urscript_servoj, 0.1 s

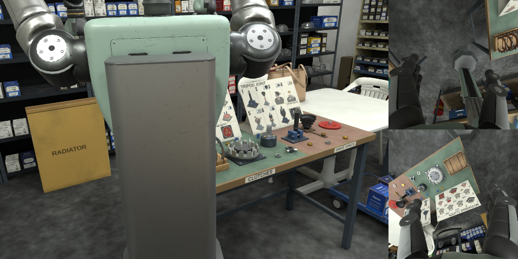R joints 141 4 -147 60 -84 67 32, 610 -189 580, 0 0 -100, 0 100 0, 126, tips 0 -75 145, 23 74 147, 0 74 147, -23 74 147. L joints 147 31 -139 92 -78 45 -135, 540 290 514, 0 0 -100, 0 -100 0, 126, tips 0 76 145, 23 -74 147, 0 -74 147, -23 -74 147. Torso joints 861. Base. Camera -726 3 678, 93 -10 -35, -11 -99 -3
servoj([2.4525, 0.0650, -2.5574, 1.0396, -1.4593, 1.1632, 0.5601]) # right
rq_move(0) # right
set_thumb([0.000, -0.075, 0.145]) # right
set_index([0.023, 0.074, 0.147]) # right
set_middle([0.000, 0.074, 0.147]) # right
set_ring([-0.023, 0.074, 0.147]) # right
servoj([2.5658, 0.5457, -2.4228, 1.6033, -1.3573, 0.7935, -2.3628]) # left
rq_move(0) # left
set_thumb([0.000, 0.076, 0.145]) # left
set_index([0.023, -0.074, 0.147]) # left
set_middle([0.000, -0.074, 0.147]) # left
set_ring([-0.023, -0.074, 0.147]) # left
set_torso([0.861])
set_base([0.000, 0.000, 0.0000])

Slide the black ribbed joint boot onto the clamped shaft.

servoj([2.4500, 0.0632, -2.5603, 1.0357, -1.4577, 1.1657, 0.5588]) # right
servoj([2.5630, 0.5423, -2.4241, 1.5989, -1.3573, 0.7946, -2.3645]) # left
set_base([-0.019, -0.055, 0.0958])
